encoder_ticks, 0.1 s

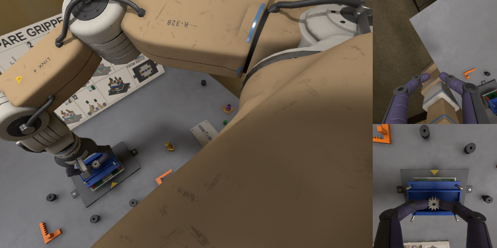R joints 90 -11 -113 70 -68 6 100, 376 -21 85, 0 0 -100, 29 96 0, 20, tips 0 -20 131, 0 16 131. L joints 127 65 -125 125 -80 11 -75, 302 400 216, 0 0 -100, 75 -66 0, 18, tips 0 18 146, 0 -17 146. Torso joints 516. Base. Head -54 60. Camera 59 -51 618, 29 -41 -87, -81 -59 0
3070,1925,763,2848,1274,2118,3182,20,0,-20,131,0,16,131,3491,2787,628,3467,1134,2170,1196,18,0,18,146,0,-17,146,516,0,0,2048,1433,2730

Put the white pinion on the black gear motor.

3062,1921,757,2837,1280,2116,3177,5,0,-15,128,0,8,126,3491,2787,628,3467,1134,2170,1196,18,0,17,146,0,-17,146,516,0,0,2048,1435,2729
